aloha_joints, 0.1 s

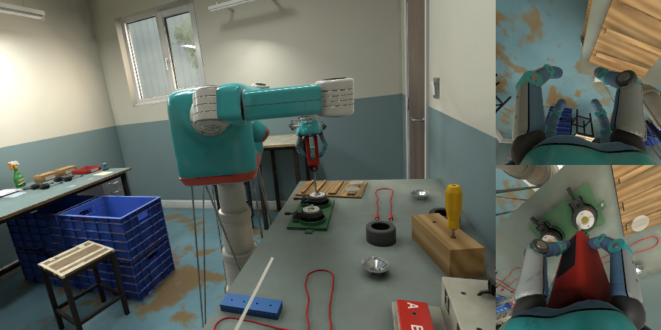R joints 88 18 -72 108 -92 93 -73, 309 21 210, 1 -3 -100, 100 -2 1, 35, tips 0 -24 122, 28 0 122, 0 24 122, -20 0 121. L joints 39 95 -52 130 -93 74 -2, 310 400 152, -1 0 -100, 65 -76 -1, 64, tips 0 39 123, 39 0 123, 0 -38 123, -39 0 123. Torso joints 513. Base. Camera 232 -1069 453, -14 96 -23, 98 11 -13
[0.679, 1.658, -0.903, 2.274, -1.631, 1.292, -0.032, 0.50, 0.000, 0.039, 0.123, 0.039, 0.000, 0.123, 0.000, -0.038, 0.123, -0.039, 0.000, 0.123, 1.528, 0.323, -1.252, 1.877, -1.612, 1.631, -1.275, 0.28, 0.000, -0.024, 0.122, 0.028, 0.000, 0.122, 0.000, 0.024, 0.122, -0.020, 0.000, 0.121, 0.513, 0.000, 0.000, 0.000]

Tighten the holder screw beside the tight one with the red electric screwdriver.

[0.679, 1.659, -0.903, 2.275, -1.631, 1.292, -0.032, 0.51, 0.000, 0.038, 0.123, 0.039, 0.000, 0.123, 0.000, -0.038, 0.123, -0.040, 0.000, 0.123, 1.525, 0.322, -1.255, 1.878, -1.616, 1.628, -1.275, 0.16, 0.000, 0.009, 0.100, -0.017, 0.002, 0.086, -0.002, -0.019, 0.087, 0.022, 0.002, 0.087, 0.513, 0.000, 0.000, 0.000]
